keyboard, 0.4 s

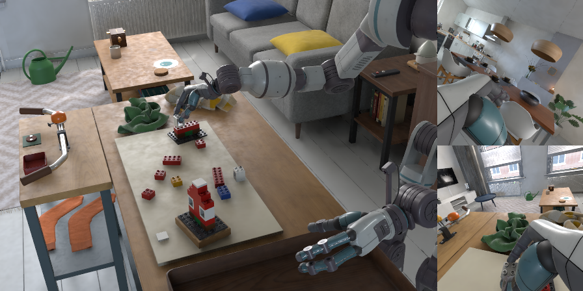R -187 922 1753, -58 76 -28, -42 2 91, 14, tips 21 34 153, 23 81 155, 9 56 79. L 161 743 824, -90 39 19, 29 22 93, 119, tips 21 14 152, 30 -130 154, 6 -130 154. Base. Camera 1030, -2 52 86, 100 4 0

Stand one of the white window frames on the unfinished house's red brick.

R> a1 f1 w1 x14
